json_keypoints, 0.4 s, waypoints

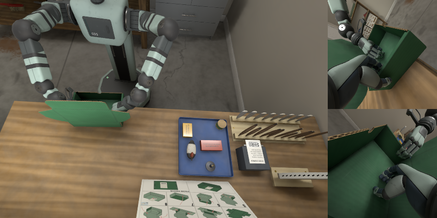R 552 18 834, 0 1 -100, 3 100 1, 27, tips 14 22 103, 17 62 104, 4 63 104, -10 66 102. L 544 172 878, 18 -2 -98, -11 99 -4, 19, tips 13 -23 104, 17 -55 106, 3 -55 105, -10 -56 102. Base. Camera 857 367 1687, -41 3 -91, -9 99 7
{"right": {"points": [551.8, 16.4, 953.9, 551.1, -5.9, 833.6, 552.4, 41.5, 834.1], "thumb": [13.7, 22.4, 102.9], "index": [17.1, 61.5, 104.4], "middle": [3.8, 63.3, 104.4], "ring": [-10.1, 65.7, 101.7]}, "left": {"points": [522.2, 174.3, 995.6, 541.7, 192.0, 876.9, 545.9, 152.8, 878.4], "thumb": [12.5, -23.2, 104.2], "index": [17.3, -55.4, 105.6], "middle": [3.4, -55.2, 105.2], "ring": [-10.5, -56.0, 102.1]}, "base": [0.0, 0.0, 0.000]}

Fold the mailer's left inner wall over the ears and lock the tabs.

{"right": {"points": [551.9, 15.0, 963.4, 549.3, -15.6, 843.5, 551.0, 45.0, 843.4], "thumb": [12.6, 12.4, 104.9], "index": [18.1, 66.5, 105.4], "middle": [3.8, 67.3, 105.4], "ring": [-10.1, 67.7, 101.7]}, "left": {"points": [524.5, 177.6, 994.4, 544.2, 191.3, 875.7, 547.5, 160.1, 876.8], "thumb": [12.5, -27.2, 104.2], "index": [17.3, -49.4, 105.6], "middle": [3.4, -50.2, 105.2], "ring": [-10.5, -51.0, 102.1]}}
